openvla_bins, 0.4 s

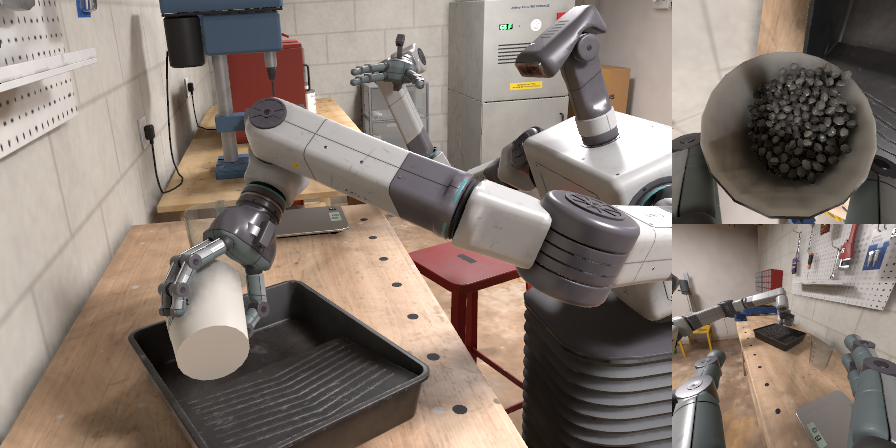R 114 -319 1313, -32 41 -86, -95 -18 27, 126, tips 0 -75 146, 12 74 147, -12 74 147. L -149 113 680, -33 84 -44, 61 54 58, 79, tips 0 50 145, 12 -46 146, -12 -45 147. Camera 477, -6 -94 -34

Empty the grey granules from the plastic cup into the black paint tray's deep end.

128 128 128 128 128 128 255 128 128 128 128 128 128 128 128 128 128 128 128 128 128 128 129 128 128 128 128 128 128 128 128 128
